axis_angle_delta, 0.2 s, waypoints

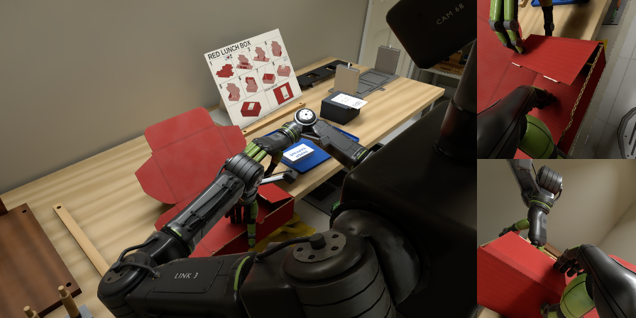R 481 -110 880, 3 63 -78, 5 78 63, 60, tips 15 9 124, 21 84 125, 4 85 125, -12 84 122, -28 87 109. L 385 18 833, -23 16 -96, -81 52 28, 96, tips 15 9 123, 21 -105 124, 4 -106 125, -12 -106 122, -28 -104 103. Base. Camera -58 435 1482, 61 -54 -58, -68 -73 -3

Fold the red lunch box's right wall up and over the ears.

right position: 0.1 0.1 -0.2; rotation: -0.38 0.91 -0.17 0.4; gripper: 5.7; thumb: 0.0 0.0 0.0; index: 0.0 0.0 0.0; middle: 0.0 -0.6 -0.1; ring: 0.1 0.0 0.0; little: -0.1 -0.1 0.0
left position: -0.6 0.0 0.9; rotation: -0.48 -0.87 0.03 12.0; gripper: 8.9; thumb: 0.0 -0.3 0.1; index: 0.0 0.8 0.2; middle: 0.0 0.9 0.1; ring: 0.0 0.8 0.0; little: 0.0 0.5 0.3
base: 0.0 0.0 -0.1
